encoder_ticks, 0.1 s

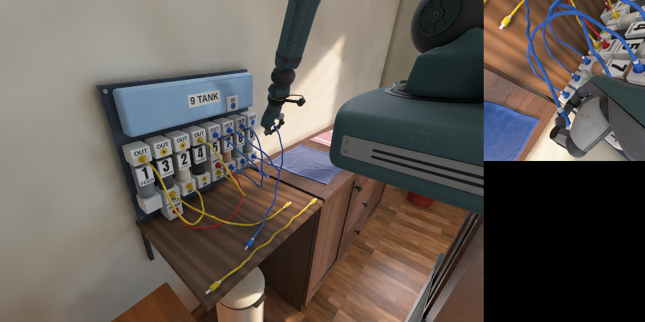R joints 22 49 108 -1 -101, 547 -240 248, 18 -71 -68, 40 68 -61, 1, tips 21 36 107, 18 59 108, 6 45 63. Torso joints 920. Camera 13 476 550, 64 -62 -45, -70 -71 -2
2303,2606,3279,2031,897,1,21,36,107,18,59,108,6,45,63,920

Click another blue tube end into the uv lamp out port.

2271,2613,3221,2118,788,0,22,63,85,25,32,86,6,45,62,920
